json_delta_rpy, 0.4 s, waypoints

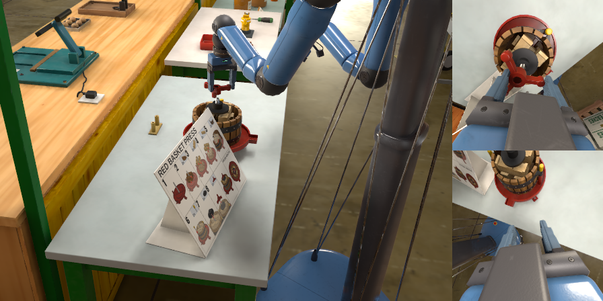R 420 -207 1039, 27 47 -84, 87 -50 0, 51. L 533 24 1021, 1 0 -100, -50 -87 -1, 71. Base. Camera -481 1304 1761, 52 -67 -53, -78 -62 3

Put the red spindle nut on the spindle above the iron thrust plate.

{"right": {"position": {"x": 0.5, "y": 0.3, "z": -0.2}}, "left": {"position": {"x": -3.9, "y": -3.8, "z": -10.5}, "rotation": {"roll": -0.1, "pitch": 0.2, "yaw": 0.0}, "grip": 0.65}, "base": {"forward": 0.1, "left": 0.1, "turn_left": 0.0}}
